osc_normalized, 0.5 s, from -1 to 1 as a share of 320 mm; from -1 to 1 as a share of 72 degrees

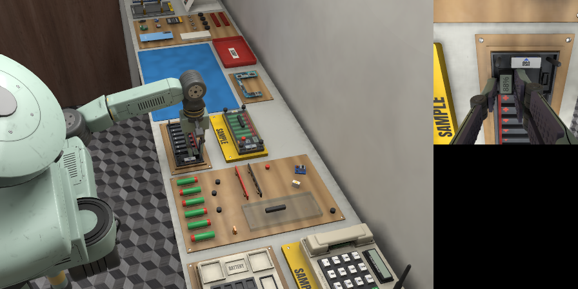R 597 353 857, 0 0 -100, -99 13 0, 23. Base. Camera 286 -618 1783, 28 69 -67, 93 -37 0

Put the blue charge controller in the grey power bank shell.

[0.040, -0.029, 0.118, -0.001, 0.000, 0.028, 0.61, 0.000, 0.000, 0.000]
